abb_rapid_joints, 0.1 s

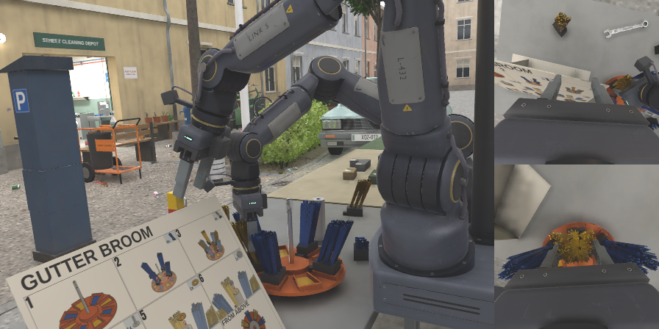R joints -22 66 28 79 -48 63 24, 448 121 123, 0 0 -100, 70 -71 0, 59. L joints 77 6 75 112 -36 45 19, 445 320 303, 40 4 -92, 11 -99 0, 59. Torso joints 570. Base. Camera -47 905 473, 52 -84 -18, -85 -52 -6
T_ROB_R: MoveAbsJ [-22.1,66.0,27.7,78.8,-47.5,62.6,24.2], vmax, fine, tool0;
T_ROB_R: g_MoveTo 58.8;
T_ROB_L: MoveAbsJ [77.4,6.1,74.6,111.9,-36.3,45.2,18.8], vmax, fine, tool0;
T_ROB_L: g_MoveTo 58.8;
Set_torso [570.4];
Set_base [0.0,0.0,0.0];

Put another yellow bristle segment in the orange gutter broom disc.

T_ROB_R: MoveAbsJ [-22.1,64.9,28.1,78.9,-46.9,63.6,23.9], vmax, fine, tool0;
T_ROB_L: MoveAbsJ [77.4,6.0,74.6,111.9,-36.2,45.2,18.8], vmax, fine, tool0;
Set_base [0.0,0.2,0.0];
